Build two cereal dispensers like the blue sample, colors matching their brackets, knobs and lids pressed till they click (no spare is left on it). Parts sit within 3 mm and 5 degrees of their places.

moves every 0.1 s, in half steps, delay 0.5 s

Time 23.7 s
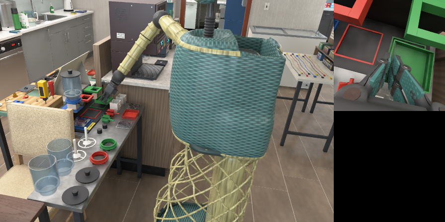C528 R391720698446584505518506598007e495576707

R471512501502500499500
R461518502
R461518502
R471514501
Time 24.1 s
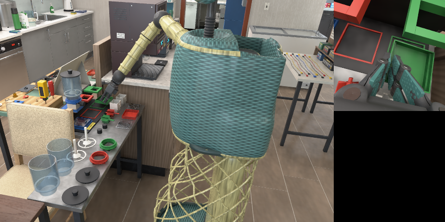C528 R392720699446584505518506598007e495576707

R487508500
R496508500
R497512499
R500510500
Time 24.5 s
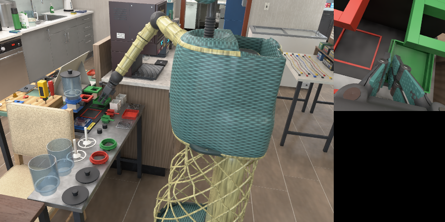C528 R387722699447585505518505598007e489577704

R505506502
R507502501502500499500
R504502500504500495500
R499504498503500494500
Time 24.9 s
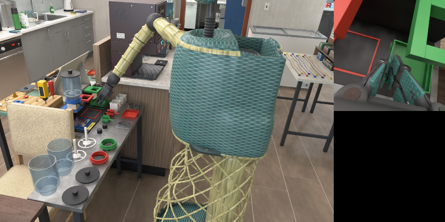C528 R383725699447584506518505598007e485580703

R499506498505500493500
R499504498506500495500
R499502498504502495500
R498500496503500496500
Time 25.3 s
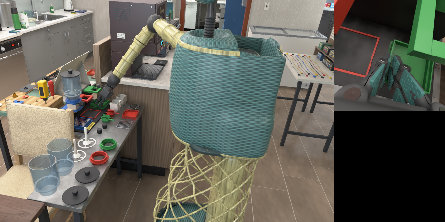C528 R383727700447584506518505598007e485582703

R498500496
hold
hold
hold
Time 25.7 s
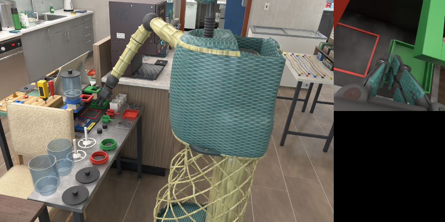C528 R383729700451587509518500598007e478579699

R503498496
hold
R504498498
R502500499500500500511
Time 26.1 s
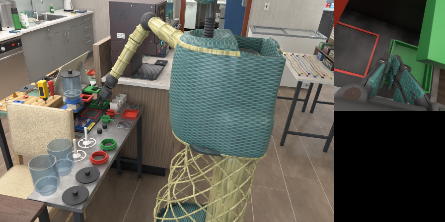C528 R382729699452587510518499598007e476578697

hold
R502498499
hold
hold
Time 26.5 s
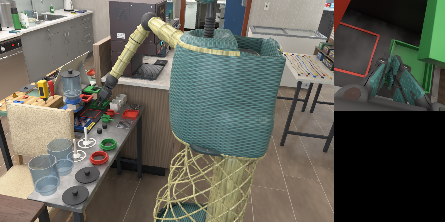C528 R382729699452587510518499598007e476578698

hold
hold
hold
R502498499
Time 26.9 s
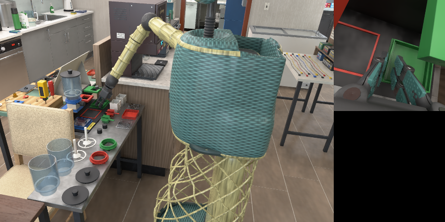C528 R383729699452587510518499598018e477578698

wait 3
R505482497e499478494
R513466495e510464497
R533458490
R555462485500500500503
R554456479
R545450470499498498505
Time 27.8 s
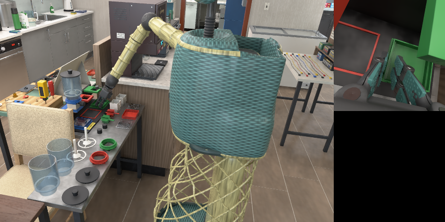C528 R383729699452587510518499598018e477578698

R535448459e531450500
R539456453500498500504e533462503
R561470448500498500500e552484518
R584484449e579504535
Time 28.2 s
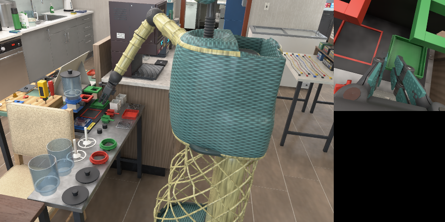C528 R392720697452587510519499598020e484572701

R600500450498498501503e595522543
R607508449e598532541
R609508445500496500500e598536537
R610508443e593536531
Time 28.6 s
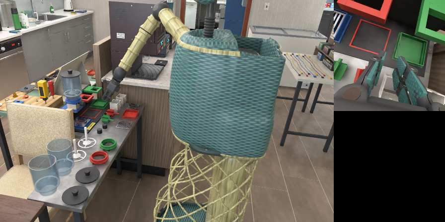C528 R399712690452587509517499598027e494563703

R606510445
R597516452499498498500
R574524464
R549536477
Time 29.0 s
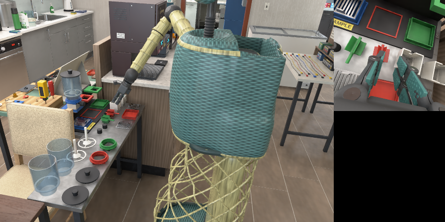C528 R422711678451587508516500599030e513567711

R523544488
R504544495
R497528499
hold
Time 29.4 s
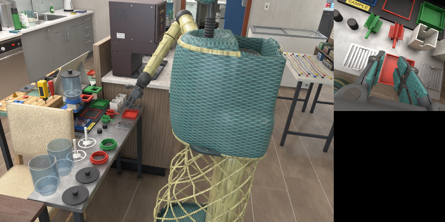C528 R444713668451587507514500599030e531574717

hold
hold
R492518502500498500492e521540505
R488536504e555590510
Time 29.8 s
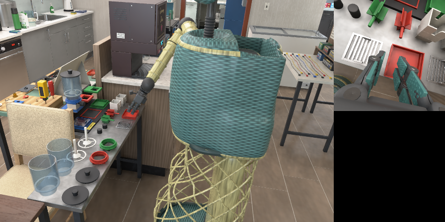C528 R448722666452587507514500599030e537586719

R493540504e574610504
R497532504e582612498
R499524498e577602492
R500512496501500502500e547564491
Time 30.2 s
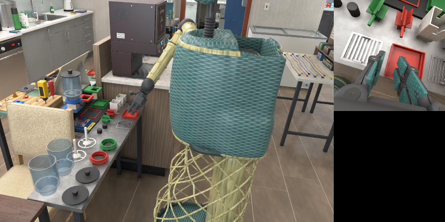C528 R447723665452587507514500599030e538588720

hold
hold
R499500498500500500491
R501500502
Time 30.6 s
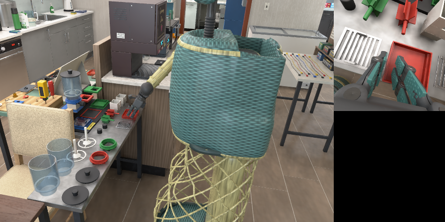C528 R446731667452587506513500599022e552609721

hold
hold
R498498496
R498498496500500500487
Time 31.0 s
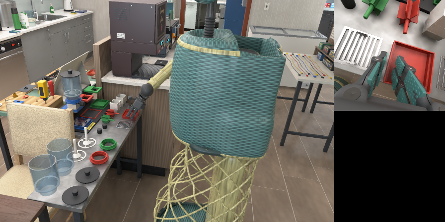C528 R446732666451587506513500599022e558617720

hold
hold
R502500499
hold
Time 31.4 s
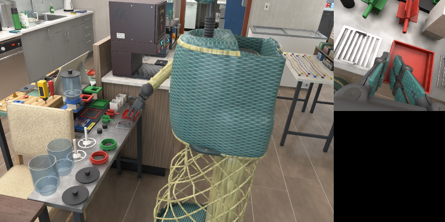C528 R446732667451587506513500599013e557616720

hold
hold
R498484501e459446508
R497470499e422400511
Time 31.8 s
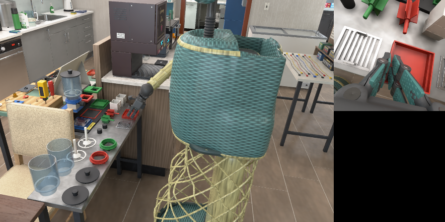C528 R446732666451587506513500599007e558617720

R495462496e420390503
R489444488503502501500e428398497
R473418478e445406495
R449414472e458442493
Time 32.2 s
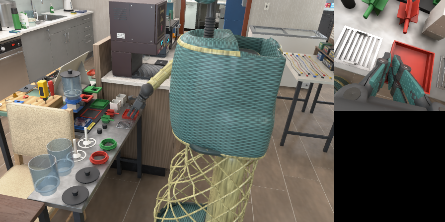C528 R446732666451587506513500599007e558616720

R432426470503502501500e448466491
R431454475
R434478482
R439490487501500502500
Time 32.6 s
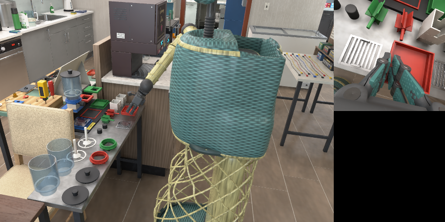C528 R444722665451587507514500599007e542595721

R438494489
R419506492501502502500
R398516494502502504500
R386522498e379486454
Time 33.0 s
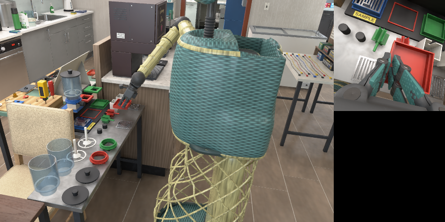C528 R431709659451587509515498599007e530585719

R389522504e389488452
R404518511501502502500
R422514518504502503500
R449510531504502503500
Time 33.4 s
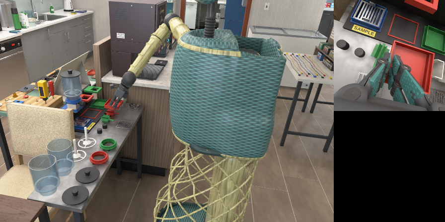C528 R414709657450586510516498599007e512580714

R472510537504502503500
R489512526
R496514505
R490516480503502501500
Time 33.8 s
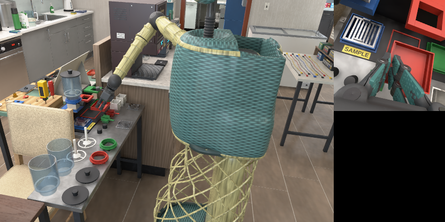C528 R392714658450586511517497598007e488577704

R485516467
R490510476
Re494502497
R503498501
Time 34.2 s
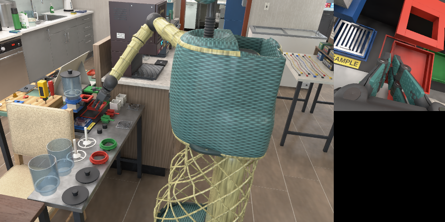C528 R386717664449585513518496598007e483579702

hold
R496500497
R479510502
R463522508
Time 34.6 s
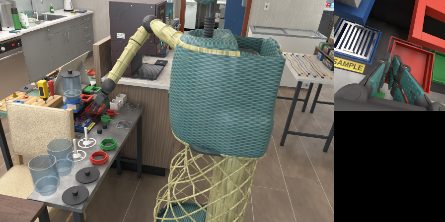C528 R384720659449585514519495598007e478582700

R462526509503498501500
R467522506
R482514505
R492508502
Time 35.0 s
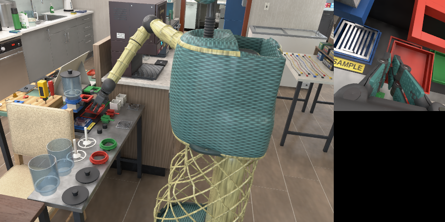C528 R383720659448584514519495598007e478582700

R497510499
R499514498
R503510496
R503502494
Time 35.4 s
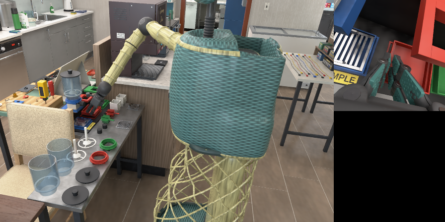C528 R375725661448584514518494598007e472585696

R504498495496500497500
R501500497495500496500
R500502500494500497500
R498500501494500497500
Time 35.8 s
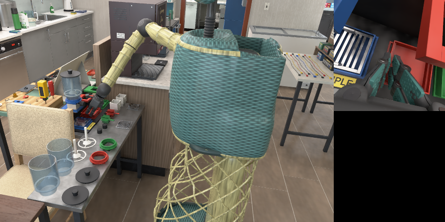C528 R375728661448584514518494598007e470588695

R499498503495500496500
R499498503496500497500
R501500502499500498500
hold
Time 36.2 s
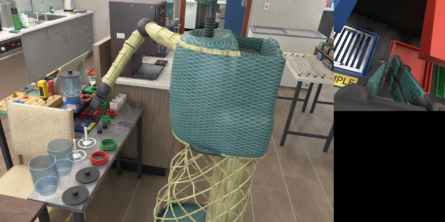C528 R375728661449585513518496598007e470587695

R499500498
hold
hold
hold
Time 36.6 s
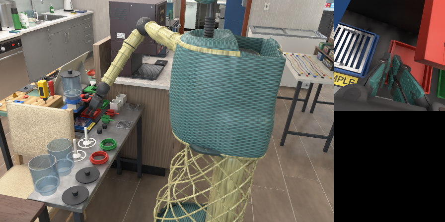C528 R375729662451587509518500598007e469585694

R502500499498500501511
hold
R500500500500500500500
R499498498
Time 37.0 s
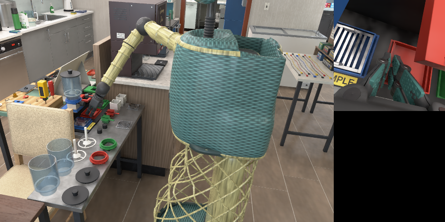C528 R375729661452587509518499598007e468585693

hold
hold
hold
R506484499e501482497
R514468497e513470504
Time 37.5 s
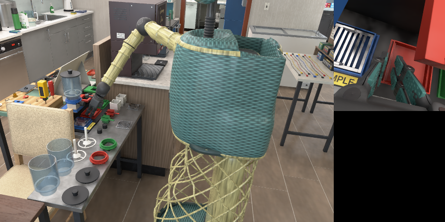C528 R375729662452587509518500598018e469585694

R536458490
R562462486500500500510
R586462483
R600462480500500500516
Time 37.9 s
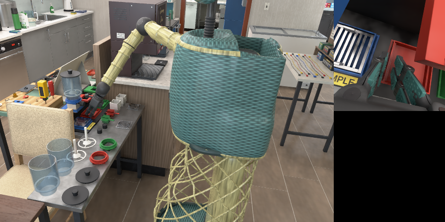C528 R375729661452587509518500598018e468585694

R611466474e587492545
R615476470500498500507
R617486469
R618496470
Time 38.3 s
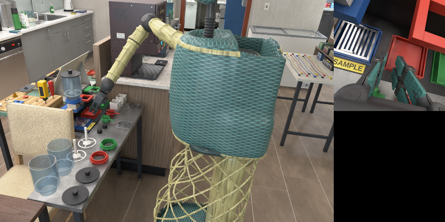C528 R385721660451587509518500598027e476580698

R618502470
R616502471e594540533
R610504472499498498500e590540525
R595506475e580538519
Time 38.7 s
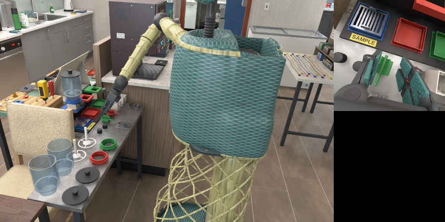C528 R408714654451587508517500599044e495579708

R569518482
R543528487500500500500
R517538493
R502542499e474518498
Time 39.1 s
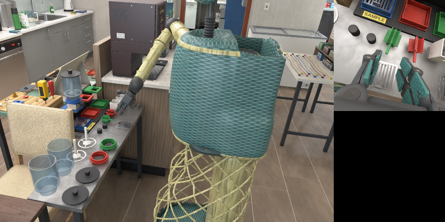C528 R430714649451587508517500599044e516587716

R496530502e494524501
Re508516503
hold
hold
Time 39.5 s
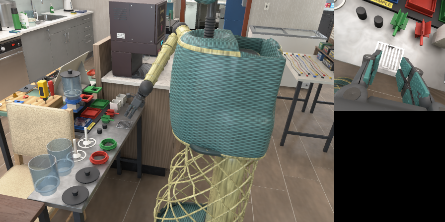C528 R446719645451587508516500599044e527594719

R498498496
hold
R497506499500500500492
R488520499e488518499
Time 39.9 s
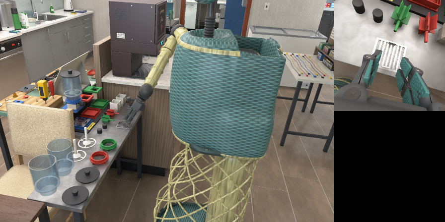C528 R446724645451587508516500599044e525598719

R484530499
R488530499
R495522498
R500520500
